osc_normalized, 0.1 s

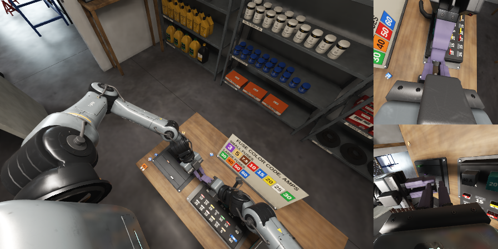R 338 108 126, -13 69 -71, 13 -70 -71, 18. L 332 135 114, 13 -69 -71, -98 -19 0, 18. Base. Camera 196 55 894, 26 40 -88, 84 -55 0

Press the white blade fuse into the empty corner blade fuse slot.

[0.000, 0.000, 0.000, 0.000, 0.000, 0.000, 1.00, 0.000, 0.000, 0.000, 0.000, 0.000, 0.000, 0.81, 0.000, 0.000, 0.000]
